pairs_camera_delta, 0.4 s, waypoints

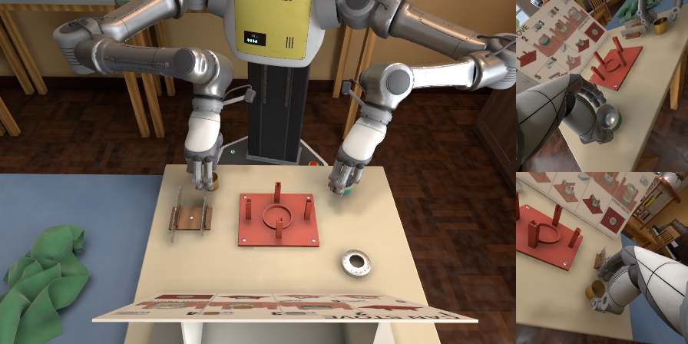R -110 7 850, -3 70 71, -21 69 -69, 45, tips 14 20 134, 25 81 135, 7 81 135, -11 43 71. L 199 13 854, -2 69 73, 53 -61 59, 57, tips 13 -14 134, 26 -87 136, 7 -87 135, -11 -44 71. Camera 667, 2 -68 -73

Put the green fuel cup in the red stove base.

R: position x=+0 y=+3 z=+3 rotation rx=-0.1 ry=+0.0 rz=+0.0 grip=+1 thumb thumb_x=+0 thumb_y=+0 thumb_z=+0 index index_x=+1 index_y=+0 index_z=+0 middle middle_x=+0 middle_y=+0 middle_z=+0 ring ring_x=+1 ring_y=+0 ring_z=+0 | L: position x=+0 y=+2 z=+3 rotation rx=-0.1 ry=+0.0 rz=+0.0 grip=-12 thumb thumb_x=+1 thumb_y=-6 thumb_z=+0 index index_x=+0 index_y=+8 index_z=+0 middle middle_x=+0 middle_y=+8 middle_z=+0 ring ring_x=+0 ring_y=+0 ring_z=+0
